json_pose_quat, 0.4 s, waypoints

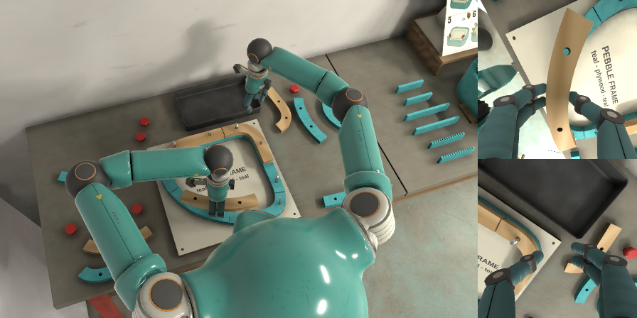R 598 -250 109, 0 0 -100, 55 -84 0, 42, tips 0 -30 145, 12 29 147, -12 29 147. L 313 0 121, -1 0 -100, 88 -48 -1, 29, tips 0 24 145, 12 -22 147, -12 -22 146. Base. Camera -213 230 1325, 45 -24 -86, -42 -91 4
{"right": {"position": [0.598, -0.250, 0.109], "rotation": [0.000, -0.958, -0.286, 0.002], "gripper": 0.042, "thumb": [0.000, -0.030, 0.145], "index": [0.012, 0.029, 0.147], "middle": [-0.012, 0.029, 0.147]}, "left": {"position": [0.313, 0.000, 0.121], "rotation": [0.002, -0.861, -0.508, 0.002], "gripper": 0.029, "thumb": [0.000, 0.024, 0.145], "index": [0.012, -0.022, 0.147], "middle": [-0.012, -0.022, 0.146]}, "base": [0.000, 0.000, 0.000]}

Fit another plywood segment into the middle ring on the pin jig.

{"right": {"position": [0.604, -0.350, 0.091], "rotation": [0.000, -0.998, -0.061, -0.001], "index": [0.012, 0.030, 0.147], "middle": [-0.012, 0.030, 0.146]}, "left": {"position": [0.294, -0.031, 0.114], "rotation": [0.000, -0.870, -0.493, 0.006], "gripper": 0.014, "thumb": [0.000, 0.012, 0.141], "index": [0.012, -0.013, 0.144], "middle": [-0.012, -0.011, 0.143]}}
